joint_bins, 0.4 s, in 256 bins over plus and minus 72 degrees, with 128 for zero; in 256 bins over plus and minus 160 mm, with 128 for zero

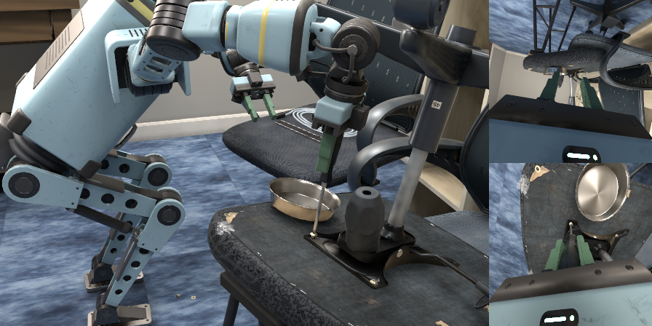R joints 46 122 -24 64 127 -95 12, 365 -718 814, -12 7 -99, 72 69 -4, 26. L joints 120 6 -84 111 57 -42 25, 419 -226 706, 4 -87 -50, 100 5 0, 40. Torso joints 122. Camera -22 -1484 1227, 27 86 -44, 96 -29 1

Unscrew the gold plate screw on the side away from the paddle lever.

135 121 136 129 113 122 47 0 128 128 128 128 128 128 128 94 128
